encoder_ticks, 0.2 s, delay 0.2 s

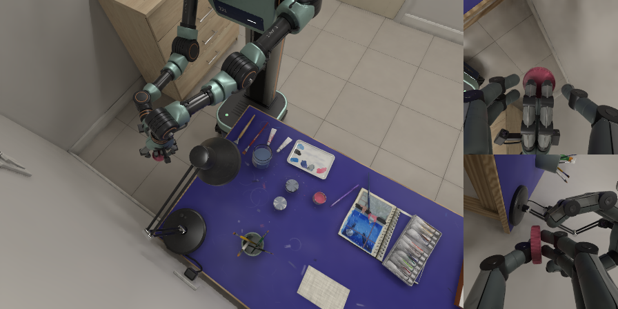R joints 34 -8 62 70 -52 -97, 725 23 131, 57 81 -12, -21 29 94, 0, tips 0 -9 145, 12 6 146, -12 6 146. L joints 68 -13 36 11 -90 158, 726 34 152, 18 -32 -93, 79 -51 33, 56, tips 0 37 146, 12 -36 147, -12 -36 146. Torso joints 609. Camera 833 489 940, -29 -26 -92, -56 83 -6
2431,1955,2749,2847,1455,939,0,0,-9,145,12,6,146,-12,6,146,2826,1905,2458,2177,1022,3845,56,0,37,146,12,-36,147,-12,-36,146,609

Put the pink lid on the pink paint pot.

2431,1954,2748,2849,1456,940,0,0,2,140,12,-1,143,-12,-3,142,2832,1902,2416,2177,1059,3840,56,0,37,146,12,-36,147,-12,-37,146,609
